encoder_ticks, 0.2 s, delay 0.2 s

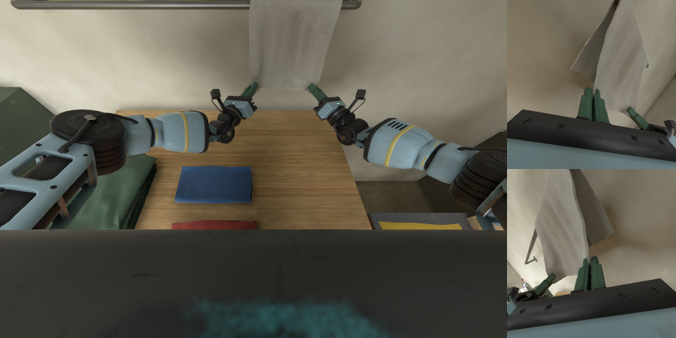R joints 88 40 -94 70 -101 -36 22, 724 -211 1002, 82 53 23, 57 -74 -35, 3. L joints 100 13 -116 64 -61 -48 -3, 725 0 1006, 82 -52 24, -57 -75 34, 3. Torso joints 452. Base. Head 0 57. Camera 157 0 1352, 54 0 -84, 0 -100 0
3054,2506,981,2840,894,1636,2295,3,3181,2197,732,2775,1355,1497,2011,3,452,0,0,2048,2048,2701

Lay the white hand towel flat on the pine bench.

3035,2650,1035,3109,1060,1704,2085,0,3232,2304,751,3056,1492,1449,1815,1,452,0,0,2048,2048,2701
